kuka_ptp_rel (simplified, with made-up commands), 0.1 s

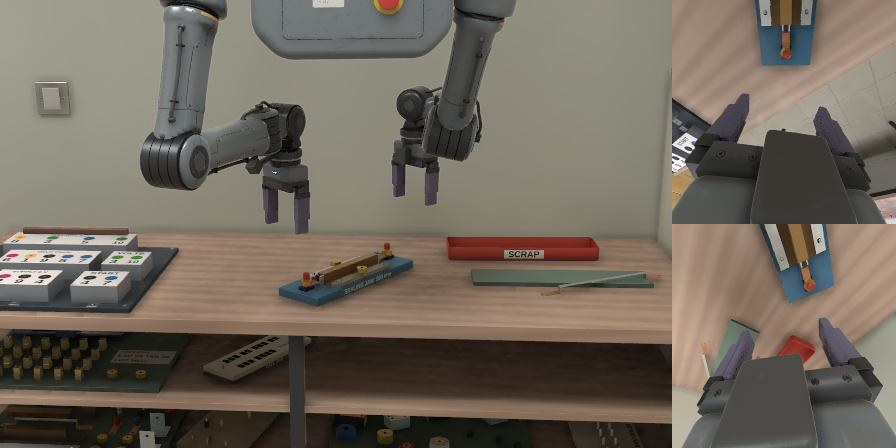R joints 13 -10 11 83 -70 -103 -65, 465 -169 180, 0 0 -100, 81 59 0, 94. L joints -22 11 -26 121 -5 -97 -20, 256 118 180, 0 0 -100, -81 -59 0, 94. Torso joints 697. Base. Camera -1689 90 713, 96 -4 -27, -4 -100 -1

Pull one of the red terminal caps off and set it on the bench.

R: PTP_REL {A1 0.11, A2 0.04, A3 -0.06, A4 -0.11, A5 0.04, A6 0.05, A7 0.03}
L: PTP_REL {A1 0.08, A2 -0.05, A3 0.07, A4 -0.03, A5 -0.01, A6 -0.03, A7 -0.07}
SET_base({forward 5.4, left -11.3, turn_left 1.98})
